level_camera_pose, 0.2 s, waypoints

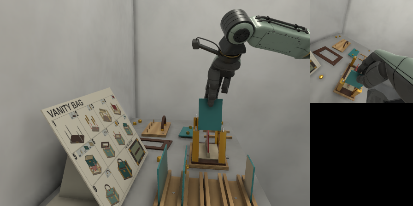R 186 138 781, -15 99 8, 23 -4 97, 0, tips 19 46 148, 31 63 150, 8 64 149, -13 52 68. Base. Camera 373, 0 18 98, 100 1 0
R547535445485599508523496597000t500500500i500500500m500500500r500500500 B500500500

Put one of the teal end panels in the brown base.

R547536445484598508523496597000t502517494i498492497m500493496
